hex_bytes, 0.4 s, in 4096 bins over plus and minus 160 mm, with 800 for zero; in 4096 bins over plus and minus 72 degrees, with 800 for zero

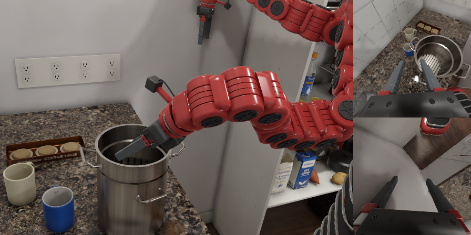R 161 478 1526, 0 100 0, -38 0 -92, 80. L -57 457 649, -59 73 35, 49 -2 87, 46. Camera 778, 5 50 87, 100 -10 0

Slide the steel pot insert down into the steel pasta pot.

done
